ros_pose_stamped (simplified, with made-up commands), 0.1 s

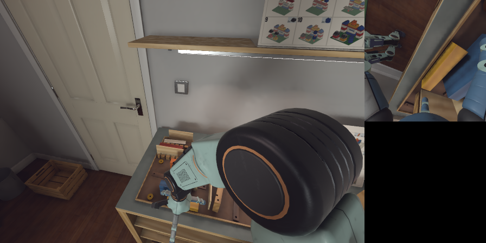R 306 298 905, 0 0 -100, 100 0 0, 142, tips 0 -112 126, 93 53 131, -93 53 131. Base. Camera 55 230 1573, 78 18 -60, 22 -98 0
pose: {position: {x: 0.3056, y: 0.2980, z: 0.9053}, orientation: {x: -0.708, y: -0.706, z: -0.001, w: 0.001}}
gripper: {position: 0.1421}
thumb: {thumb_x: 0.0000, thumb_y: -0.1115, thumb_z: 0.1264}
index: {index_x: 0.0932, index_y: 0.0532, index_z: 0.1312}
middle: {middle_x: -0.0932, middle_y: 0.0533, middle_z: 0.1312}
base: {forward: 0.0000, left: 0.0000, turn_left: 0.000}

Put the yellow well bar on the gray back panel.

pose: {position: {x: 0.3041, y: 0.2975, z: 0.8920}, orientation: {x: -0.708, y: -0.706, z: -0.001, w: 0.001}}
thumb: {thumb_x: 0.0000, thumb_y: -0.1116, thumb_z: 0.1263}
index: {index_x: 0.0935, index_y: 0.0534, index_z: 0.1310}
middle: {middle_x: -0.0935, middle_y: 0.0534, middle_z: 0.1310}
base: {forward: -0.0001, left: -0.0001, turn_left: 0.000}
